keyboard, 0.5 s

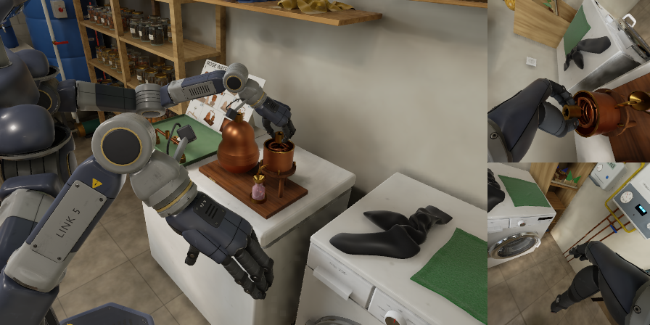R -16 396 339, 4 100 3, 96 -3 -29, 96, tips 15 -12 123, 21 106 124, 4 106 125, -13 107 122, -28 104 102. L 126 485 943, 24 90 37, -87 3 49, 24, tips 15 -26 124, 24 -65 125, 5 -64 126, -10 -43 56, -22 -42 51. Base. Camera 712, 1 53 85, 100 -2 0

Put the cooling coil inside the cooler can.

L> z32 thumb -1 16 0 index 0 -18 1 middle 1 -19 0 ring 0 3 5 little 0 2 4
